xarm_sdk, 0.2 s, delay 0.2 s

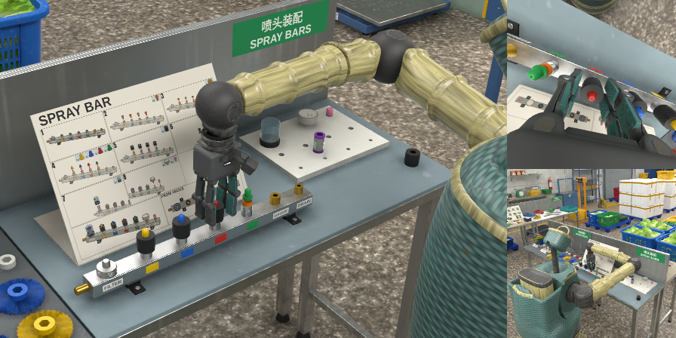R 617 126 89, 1 0 -100, 5 100 0, 41. Base. Camera -344 1092 1050, 56 -63 -54, -72 -69 4
arm.set_servo_cartesian([616.7, 126.4, 89.5, -179.9, 0.3, 177.1])
arm.set_gripper_position(313)
base.move(0.0, 0.0, 0.0)

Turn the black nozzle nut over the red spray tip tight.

arm.set_servo_cartesian([617.1, 127.3, 88.9, -179.7, 0.2, 225.7])
